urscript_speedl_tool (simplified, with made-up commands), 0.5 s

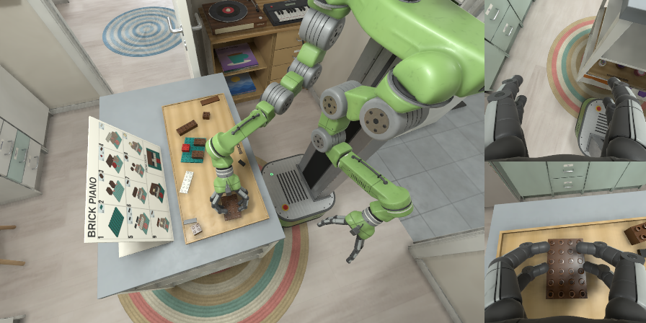R -33 800 229, 14 77 -63, -98 0 -22, 35, tips 18 -29 133, 18 22 128, -18 35 133, -18 -34 133. L 356 845 131, -45 84 -31, -55 2 84, 126, tips 18 74 147, 18 -74 147, -18 -74 147, -18 74 147. Base. Camera 835, 1 88 48, 100 -1 0

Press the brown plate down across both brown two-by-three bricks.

right: speedl(in_tool([0.022, 0.001, -0.026, 0.00, 0.00, 0.00]), a=5)
right: rq_move(162)
right: set_thumb([0.000, -0.004, -0.004])
right: set_index([0.000, 0.022, 0.008])
right: set_middle([0.000, 0.010, 0.001])
right: set_ring([0.000, -0.013, 0.002])
left: speedl(in_tool([0.000, 0.000, 0.000, 0.00, 0.00, 0.00]), a=5)
left: rq_move(0)
left: set_thumb([0.000, 0.000, 0.000])
left: set_index([0.000, 0.000, 0.000])
left: set_middle([0.000, 0.000, 0.000])
left: set_ring([0.000, 0.000, 0.000])
set_base([0.000, 0.000, 0.000])
